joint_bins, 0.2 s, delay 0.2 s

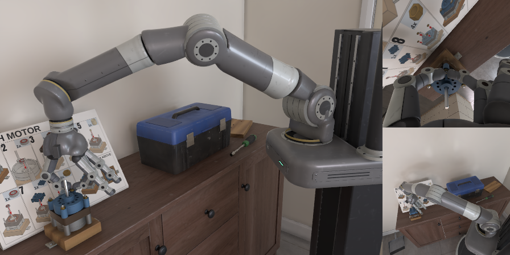R joints -20 54 -29 64 2 80 153, 756 63 114, 0 0 -100, -100 7 0, 2, tips 0 -14 158, 30 120 161, 0 11 160, -30 115 165. Torso joints 723. Base. Camera 473 915 555, -7 -95 -31, -100 8 -3

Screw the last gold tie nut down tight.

128 128 128 128 128 128 130 12 128 128 128 128 128 128 128 130 127 128 128 128 128 128 128 128
